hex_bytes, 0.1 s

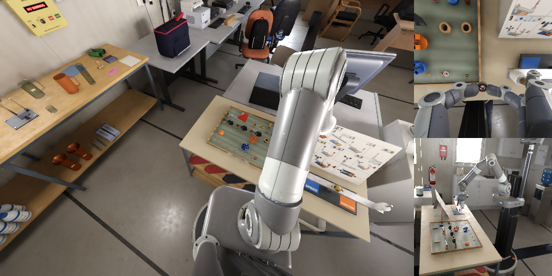R 492 743 362, 5 100 -3, 85 -6 -53, 13, tips 0 -20 158, 30 101 174, 0 16 160, -30 96 176. Base. Camera 925, 0 85 53, 100 0 0

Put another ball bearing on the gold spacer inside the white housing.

7C292B7F4800800800FFF800800800800800800800800800800800800800800800
